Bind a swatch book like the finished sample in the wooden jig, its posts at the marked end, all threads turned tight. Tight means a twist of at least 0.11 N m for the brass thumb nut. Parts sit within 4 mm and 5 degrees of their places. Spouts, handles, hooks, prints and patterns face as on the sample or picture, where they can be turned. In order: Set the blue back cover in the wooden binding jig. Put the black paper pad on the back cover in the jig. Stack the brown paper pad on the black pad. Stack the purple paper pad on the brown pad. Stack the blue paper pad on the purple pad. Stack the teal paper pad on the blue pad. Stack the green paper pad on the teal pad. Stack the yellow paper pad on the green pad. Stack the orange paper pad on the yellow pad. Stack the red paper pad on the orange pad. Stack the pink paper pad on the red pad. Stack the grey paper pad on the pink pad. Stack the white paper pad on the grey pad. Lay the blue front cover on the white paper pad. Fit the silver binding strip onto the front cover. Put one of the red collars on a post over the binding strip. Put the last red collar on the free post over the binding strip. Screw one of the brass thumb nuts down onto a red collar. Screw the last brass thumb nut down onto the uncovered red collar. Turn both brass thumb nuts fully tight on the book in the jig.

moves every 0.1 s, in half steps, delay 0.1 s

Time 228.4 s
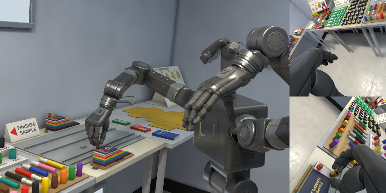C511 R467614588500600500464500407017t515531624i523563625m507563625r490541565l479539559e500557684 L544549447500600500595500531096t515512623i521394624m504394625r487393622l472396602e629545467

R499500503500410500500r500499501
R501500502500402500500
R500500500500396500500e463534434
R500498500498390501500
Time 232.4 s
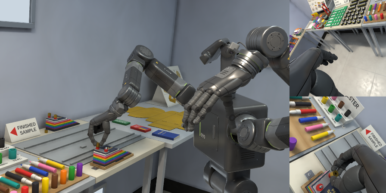C511 R467614587500600500404500528007t516534624i524557625m507555626r490543556l478542551e499535651 L544549447500600500595500531096t515512623i521394624m504394625r487393622l472396602e629545468

R504498503500606500500
R502498504500594500500e495512427
R501498502502574499500
R501498502500554500500
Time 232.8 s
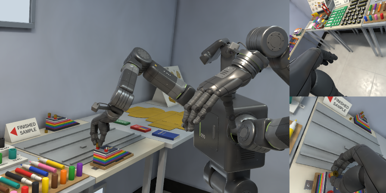C511 R467614587500600500445500583007t516533624i524556625m507555625r490543556l478542551e498537636 L544549447500600500595500531096t515512623i521394624m504394625r487393622l472396602e629545468

R501498502500534500500t500505499i499497499m499496498
R501498502500516500500t500501500i500499500m500499500
Rt500499500i500501500m500501500
Rt500499500i500502500m500502500
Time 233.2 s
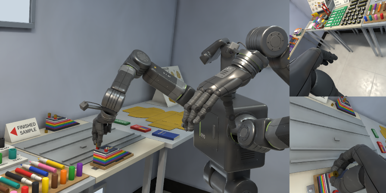C511 R467614587500600500464500593009t516533624i524557625m507556626r490543556l478542551e497539633 L544549447500600500595500531096t515512623i521394624m504394625r487393622l472396602e629545468

Rt500498500i500503500m500502500
Rt500497500i500503500m500503500
Rt500498500
Rt500500499
Rt500502500i500502500m500504500r500500503l501498502
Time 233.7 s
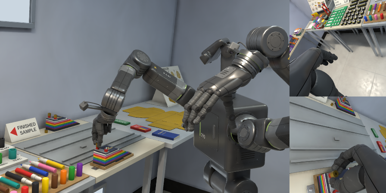C511 R467614587500600500463500593015t516530624i524561625m507559626r490543556l478542551e497539633 L544549447500600500595500531096t515512623i521394624m504394625r487393622l472396602e629545468

Rr500499504l501497503
Rt499501501r500498507l500498506
Rt499500500
Rr500500504l500500503
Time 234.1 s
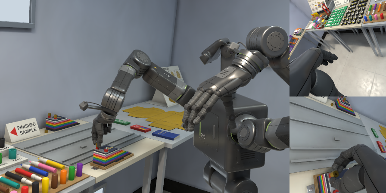C511 R467614587500600500463500593016t515531624i524562625m507563626r490541562l478539556e497539633 L544549447500600500595500531096t515512623i521394624m504394625r487393622l472396602e629545467

Rr500500502l501500502
Rr500500502l501500502
R502498504500498500500
R502498504500488500500
R501498502500474500500r500499501l500500501
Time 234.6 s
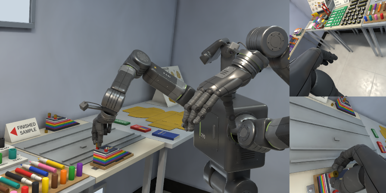C511 R467614587500600501461500592016t515531624i524562625m507563626r490541565l479539559e497538634 L544549447500600500595500531096t515512623i521394624m504394625r487393622l472396602e629545468

R501498502498454501500
R502498504498434501500e507482541
R502498504500414500500
R502498504500398500500
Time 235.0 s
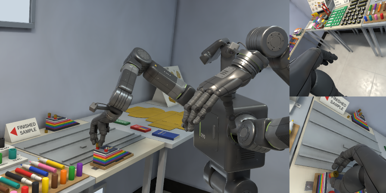C511 R467614587500600500426500567017t515531624i524562625m507563626r490540566l479539560e498536642 L544549447500600500595500531096t515512623i521394624m504394625r487393622l472396602e629545468

R502496504500390500500e508496597
R502498504498388501500
R502498504498388501500e511520608
R502500504500390500500
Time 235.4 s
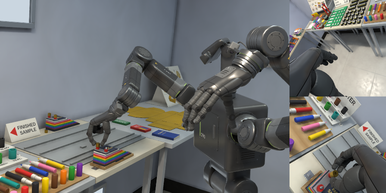C511 R467614587500600500400500496017t515531624i524562625m507563626r490540566l479539560e500537663 L544549448500600500595500531096t515512623i521394624m504394625r487393622l472396602e629545468

R501498502500396500500e514534591
R501500502499404498500
R499498503497410499500
R497498504497416499500
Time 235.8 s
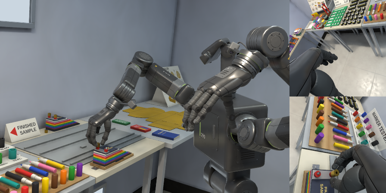C511 R468614587500600500426500433017t515531624i524562625m507563626r490540566l479539560e502545679 L544549447500600500595500531096t515512623i521394624m504394625r487393622l472396602e629545467

R497498504498422501500
R497500504500424500500
R499500503500422500500
R499498503500422500500
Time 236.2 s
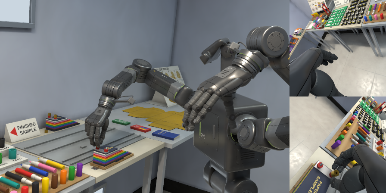C511 R467614588500600500471500404017t515531624i524562625m507563626r490540566l479539560e500554683 L544549447500600500595500531096t515512623i521394624m504394625r487393622l472396602e629545467

R499498503498414501500
R501500502500406500500
R500500500500398500500e463538438
R500498500500392500500
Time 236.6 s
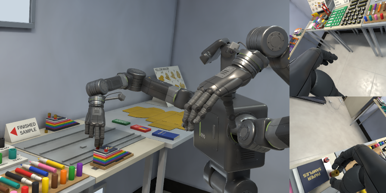C511 R467614588500600501533501406017t515531624i524562625m507563626r490540566l479539560e494564676 L544549448500600500595500531096t515512623i521394624m504394625r487393622l472396602e629545467

R500498500497388499500e465518406
R501498502500388500500
R501498502500388500500e475506387
R501500502501386502500
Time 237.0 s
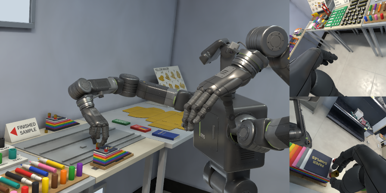C511 R467614587501600500589499455017t515531624i524562625m507563626r490540566l479539560e488567657 L544549447500600500595500531096t515512623i521394624m504394625r487393622l472396602e629545467

R501500502501394502500t500504500i500495500m500494499e492496399
R501498502501408502500
R500496504503428501500i500495500m500494500e505476437
R502498504503446501500t500499500i500494500m499500500e508464454
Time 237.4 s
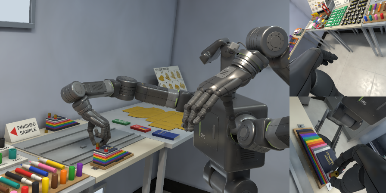C511 R467614587501600500598499519010t515533624i524558626m507558625r490540566l479539560e487566640 L544549447500600500595500531096t515512623i521394624m504394625r487393622l472396602e629545467

Rm500501500
R501498502501504502500i500494500e504486498
R499500503499534503500t500504499i499498499m500497499e499496521
R500500504499560503500t500508498i499497498m500495498r500500498l500500498
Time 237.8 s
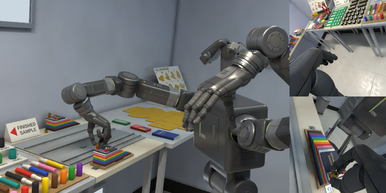C511 R467614587500600500598500521010t515532624i525555626m507559625r490540566l479539560e488562639 L544549447500600500595500531096t515512623i521394624m504394625r487393622l472396602e629545468

R500500504500580500500t500506499i499498498m500496499r500500497l501500497e499500561
R499498503499598498500t501506499m500496499
R499498503500606500500t502507499i499497499m499495499r500500497l501501497e513490598
R502498504498612501500t502508498m499494498r500500497
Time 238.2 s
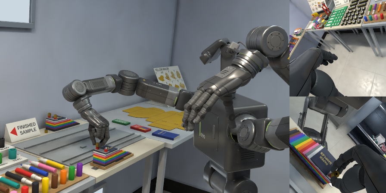C511 R467614587500600501591500459008t515534624i524555625m507558626r490540563l479539557e489562654 L544549447500600500595500531096t515512623i521394624m504394625r487393622l472396602e629545467

R502498504498612501500t502508497i498495498m499493497l500500498e529476608
R502500504498612501500t501510497i498494498r500500497l500500498
R502498504500612500500m500493497l500500498
R502498504500610500500r500501497l500501498e543454570
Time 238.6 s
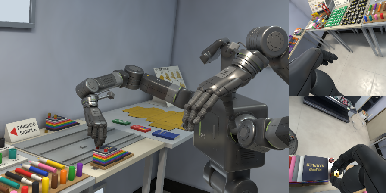C511 R467614587500600501536500407007t515534624i523555625m506558625r490540559l479540554e495557674 L544549447500600500595500531096t515512623i521394624m504394625r487393622l472396602e629545467

R502498504498604501500l500501498
R502498504498592501500e543420519
R502498504499582503500r499501499l500501498
R502498504501572502500
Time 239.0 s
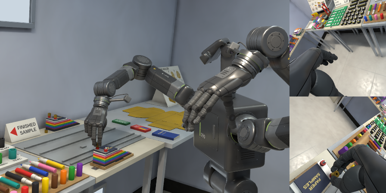C511 R467614587501600500471500404007t515534624i524555625m506558626r490541557l478541552e503542678 L544549447500600500595500531096t515512623i521394624m504394625r487393622l472396602e629545467

R502498504501562502500
R501500506500556500500i499495498r500501499e534422447
R501500506501554502500e523450460
R503500505503556501500e510474471
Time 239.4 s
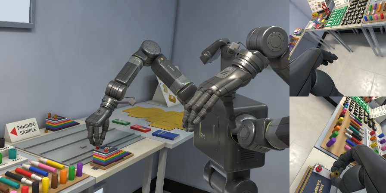C511 R467614587500600499435500424007t515535624i524555625m506558626r490542556l478541551e509527669 L544549447500600500595500531096t515512623i521394624m504394625r487393622l472396602e629545467

R503498505503562501500e497496479
R500500504501568502500m499491496r500501499e481514485
R500500504501578502500e468530480
R500498504503594501500e455542464
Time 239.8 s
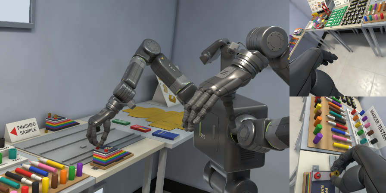C511 R467614587500600499408500461007t515535624i524556626m506558626r490543556l478541551e507529666 L544549447500600500595500531096t515512623i521394624m504394625r487393622l472396602e629545468

R500500504503606501500e453542441
R500498504503610501500t499508497m500493496
R502498504503612501500
R504498503501612502500e492498394
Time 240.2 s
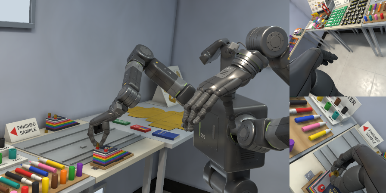C511 R467614587500600500406500534007t516534624i524556626m506556625r490543556l478541551e500534651 L544549447500600500595500531096t515512623i521394624m504394625r487393622l472396602e629545468

R504498503500606500500
R503498505500592500500
R503498505502576499500e496514442
R502498504502556499500t498510497m500495498
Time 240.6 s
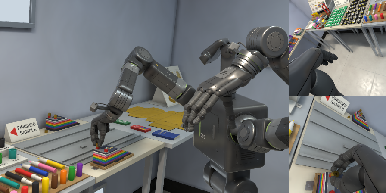C511 R467614587500600500447500585007t516534624i524555625m506556624r490543556l478541551e499536636 L544549447500600500595500531096t515512623i521394624m504394625r487393622l472396602e629545468

R502498504500536500500t499506498i499497499m500497499
R502498504500516500500t500501500i500499500m500499500
Rt501499500i500501500m500501500
R502498504500500500500t500499500i500502500m500502500
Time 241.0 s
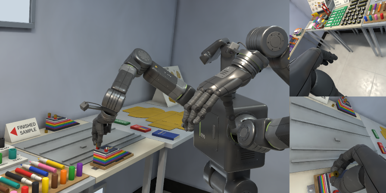C511 R467614587500600501462499593009t516533624i524556626m506557625r490543556l478541551e498537633 L544549447500600500595500531096t515512623i521394624m504394625r487393622l472396602e629545468

Rt500498500i500503500
Rt500498500i500503500m500503500
Rt500498500
Rt500500499
Rt500501500i500503500m500502500r500499502l500499501
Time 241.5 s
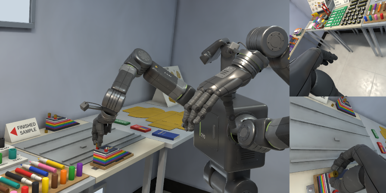C511 R467614587500600501462499593015t516530624i524560626m506560625r490543556l478541551e498537633 L544549447500600500595500531096t515512623i521394624m504394625r487393622l472396602e629545468

Rr500497503l500498505
Rt499500500m500502500r500498506l500499504
Rt499500500r500499504l500499503
Rr500500503l501499505
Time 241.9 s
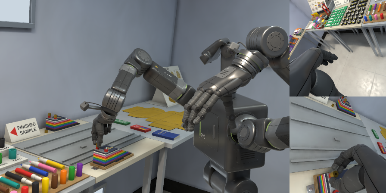C511 R467614587500600501462499592016t515531624i524562626m506562625r490540561l478540555e498537633 L544549447500600500595500531096t515512623i521394624m504394625r487393622l472396602e629545468

Rr500500502l501499504
Rr500500502l501500504
Rr500500502
R502498504500490500500r500500502
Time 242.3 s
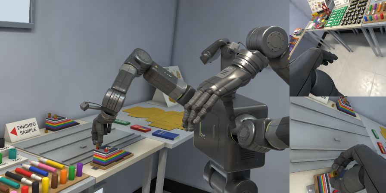C511 R467614587500600501462499592017t515531624i524562626m506563625r490540563l479539559e498537633 L544549447500600500595500531096t515512623i521394624m504394625r487393622l472396602e629545468

R502498504500476500500r500500502
R502498504498454501500r500500502
R502498504498436501500e506484539
R502498504500416500500
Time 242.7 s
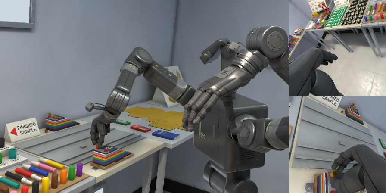C511 R467614587500600500437500578017t515531624i524562626m506563625r490540566l479539560e499535638 L544549447500600500595500531096t515512623i521394624m504394625r487393622l472396602e629545468

R502498504500400500500
R501498502500392500500e506496598
R502498504500390500500
R502498504500390500500e510516606
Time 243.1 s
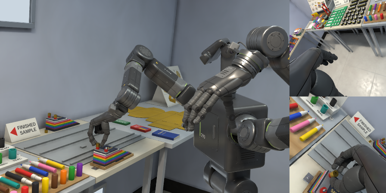C511 R467614587500600500401500517017t515531624i524562626m506563625r490540566l479539560e500535656 L544549448500600500595500531096t515512623i521394624m504394625r487393622l472396602e629545468

R501498502497390499500
R501498502497396499500e513534594
R500500504500402500500
R497498504500410500500
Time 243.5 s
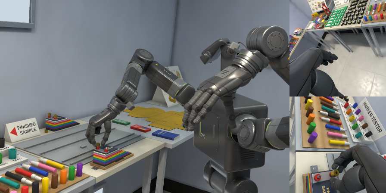C511 R468614587500600500416500446017t515531624i524562626m506563625r490540566l479539560e502541675 L544549448500600500595500531096t515512623i521394624m504394625r487393622l472396602e629545467

R497498504497418499500
R498498501497422499500e493560539
R499500503498422501500e485572528
R497500504500422500500
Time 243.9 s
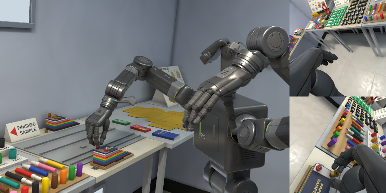C511 R468614587500600500457500410017t515531624i524562626m506563625r490540566l479539560e501552683 L544549447500600500595500531096t515512623i521394624m504394625r487393622l472396602e629545467

R498498505500420500500
R501500502500414500500
R501500502498406501500
R500498500498398501500e464538440
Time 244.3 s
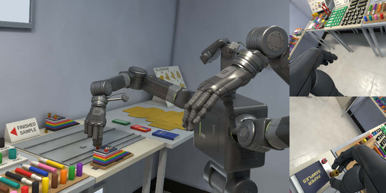C511 R467614588500600500515500401017t515531624i524562626m506563625r490540566l479539560e496563679 L544549448500600500595500531096t515512623i521394624m504394625r487393622l472396602e629545467

R500498500500394500500
R500498500500390500500e464518404
R501498502500390500500
R501498502500390500500e478504393
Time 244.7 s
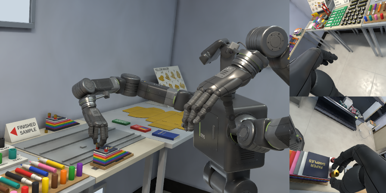C511 R467614587501600500579499438017t515531624i524562626m506563625r490540566l479539560e489568662 L544549447500600500595500531096t515512623i521394624m504394625r487393622l472396602e629545468

R501500502501390502500
R501498502501396502500t500504500i499494499m500496500e493492401
R501500502501408502500
R500498504501426502500t500504500i500494500m500496500e503480438
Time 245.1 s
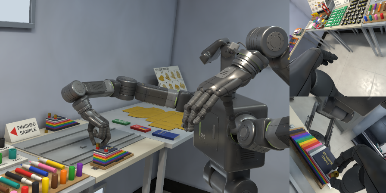C511 R467614587501600499600499505011t515533624i524558625m506560625r490540566l479539560e487568643 L544549447500600500595500531096t515512623i521394624m504394625r487393622l472396602e629545467

R502498504501446502500t500499500i500498500m500496500e506470457
Ri500501500m500496500e505468475
R501498502503504501500t500504499i499499499m500499499
R499498503501534502500t500509498i499497499m500499499r500500498l500500498
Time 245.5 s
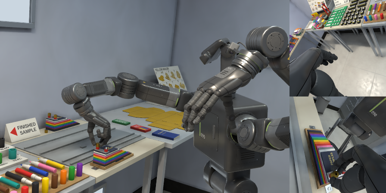C511 R467614587501600500597499526011t516532624i524558625m506557625r490540566l479539560e488563638 L544549447500600500595500531096t515512623i521394624m504394625r487393622l472396602e629545468

R500500504500558500500t500510498i499495499r500500497e498502541
R500500504500580500500m500497499l501500497
R502498504500598500500m500496498r500500497e505496587
R502498504498606501500t502509498m500495498r500500497l501501497
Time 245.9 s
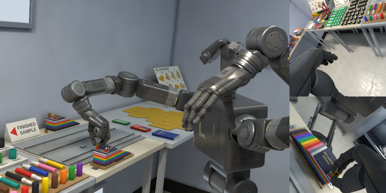C511 R467614587500600501597500475008t514534624i523556625m506559625r490540563l479539557e488563650 L544549447500600500595500531096t515512623i521394624m504394625r487393622l472396602e629545468

R502498504498608501500t503510497i499495498m500494497e518486605
R502498504500610500500r500500497l500500498
R502500504500612500500t504510497l500500498e535472599
R500498504498610501500r500501497l500500498
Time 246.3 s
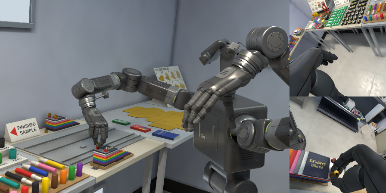C511 R467614587501600501553500415008t514535624i523556625m507559625r490540559l479540554e493560670 L544549447500600500595500531096t515512623i521394624m504394625r487393622l472396602e629545468

R500498504499608503500l500501498e543452570
R502500504498602501500
R502498504498590501500m499493497r499501498l500501498e539428521
R502498504498582501500
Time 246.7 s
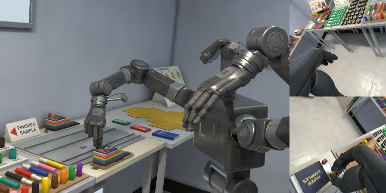C511 R467614587501600500485500401008t514535624i524556625m506559625r490541557l479541552e501549680 L544549447500600500595500531096t515512623i521394624m504394625r487393622l472396602e629545467

R502498504501574502500
R501500502501566502500r500502499e540396449
R502498504501560502500e539402434
R502498504503558501500e529432446
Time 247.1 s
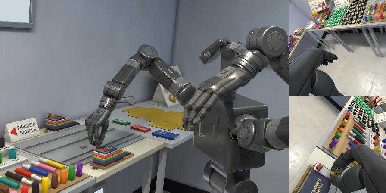C511 R467614587500600499442499419007t515535624i524557625m506558625r490543556l478541551e508530672 L544549447500600500595500531096t515512623i521394624m504394625r487393622l472396602e629545467

R502500504502562499500e509470464
R500500504500568500500e491502482
R500498504501572502500e478520486
R500500504501584502500e463536476
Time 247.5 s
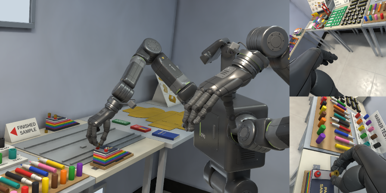C511 R467614587500600500412500453007t515536624i524557625m506558625r490543556l478541551e508528667 L544549447500600500595500531096t515512623i521394624m504394625r487393622l472396602e629545468

R501500502501598502500e453544459
R501498502500606500500i499493498m500495498l500501500e457534432
R501498502500610500500
R501498502502610499500
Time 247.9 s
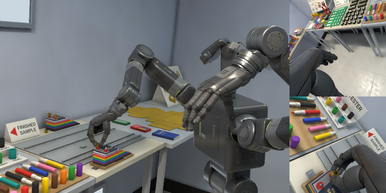C511 R467614587500600499402500522007t516536624i524557625m506557625r490543555l478542551e500534655 L544549447500600500595500531096t515512623i521394624m504394625r487393622l472396602e629545467

R502498504502610499500e494500398
R502500504500602500500
R502498504501588502500
R502498504500568500500
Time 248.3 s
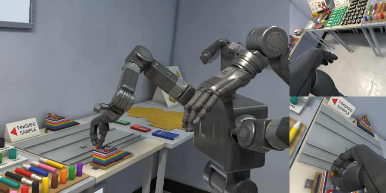C511 R467614587499600500440500580006t516536624i525557626m506557625r490543555l478542551e499535638 L544549447500600500595500531096t515512623i521394624m504394625r487393622l472396602e629545468

R502498504500548500500t502508497m500496498
R502498504500526500500t501504499i499497499m500498499
R502498504500510500500t500501500i500501500m500501500
Rt500499500i500502500m500502500
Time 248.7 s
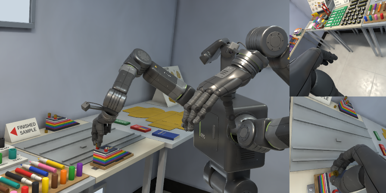C511 R467614587499600500460500592008t516534624i525557626m506557624r490543555l478542551e498537634 L544549447500600500595500531096t515512623i521394624m504394625r487393622l472396602e629545468

Rt500499500i500502500m500502500
Rt500498500i500502500m500503500
Rt500498500i500503500m500503500
R499500503500500500500t500498499
Rt500499500i500503500r500499501l500500501
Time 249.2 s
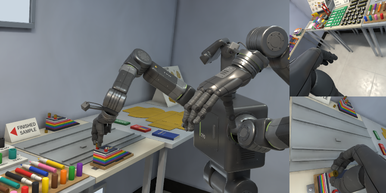C511 R467614587500600500460500591014t516532624i525561626m506561624r490543555l478542551e498537634 L544549447500600500595500531096t515512623i521394624m504394625r487393622l472396602e629545468

R501498502m500501501r500498504l500498503
Ri499501500m500501501l501498505
Rr500498506l500499503
Rt499500500m500501500r500500504l501499505
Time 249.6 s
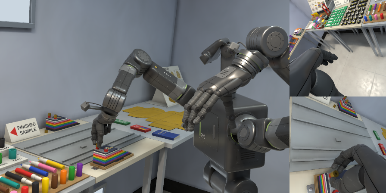C511 R467614587500600500460500592016t516531624i524563626m506562625r490541559l478540554e498538634 L544549447500600500595500531096t515512623i521394624m504394625r487393622l472396602e629545468

Rr500500503
Rr500500502l501499503
Rr500500502l500500502
R502498504500496500500r500500502
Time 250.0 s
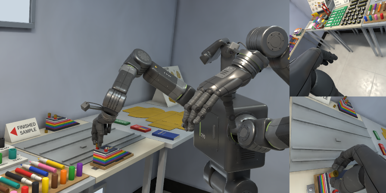C511 R467614587500600500460500591017t515531624i524563626m506563625r490541564l479539558e498537634 L544549447500600500595500531096t515512623i521394624m504394625r487393622l472396602e629545468

R502498504500484500500r500500502l500500501e505490506
R502498504500468500500
R502498504500448500500r500499501
R501498502500428500500
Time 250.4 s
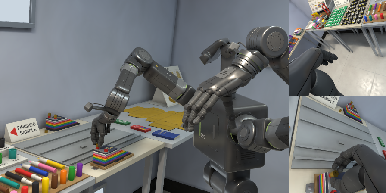C511 R467614587500600501442499581017t515531624i524563626m506563625r490541566l478539559e499536637 L544549447500600500595500531096t515512623i521394624m504394625r487393622l472396602e629545468

R501498502498408501500e507484568
R502498504500396500500
R502498504500390500500e508500601
R502498504499388498500
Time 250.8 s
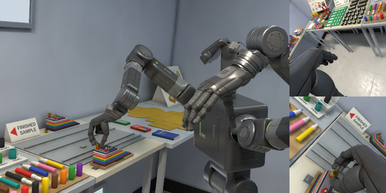C511 R467614587500600500403500525017t515531624i524563626m506563625r490540566l478539559e500534653 L544549447500600500595500531096t515512623i521394624m504394625r487393622l472396602e629545468

R502498504499388498500e511526613
R500498504498392501500
R499498503498400501500e513534585
R499498503498406501500
